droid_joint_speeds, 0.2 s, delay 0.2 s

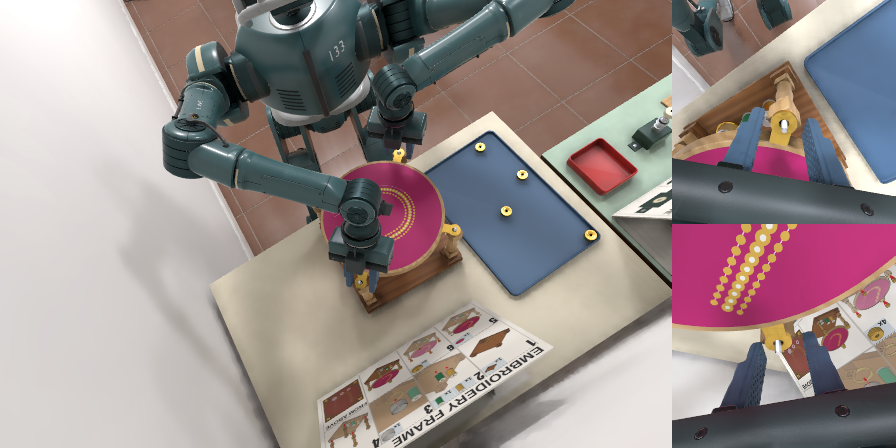R joints 120 5 -119 76 -79 77 98, 563 -42 197, 36 -23 -91, 54 84 0, 36. L joints 128 41 -107 130 -62 79 49, 305 125 194, 0 0 -100, 54 84 0, 37. Torso joints 325. Base. Camera 785 -4 982, -42 -6 -91, 27 95 -18

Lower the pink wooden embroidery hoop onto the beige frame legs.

[0.08, 0.01, 0.05, 0.06, 0.04, 0.05, -0.02, 0.66, 0.05, 0.01, 0.08, -0.06, 0.10, 0.10, -0.09, 0.66, 0.000, 0.000, 0.000, 0.00]
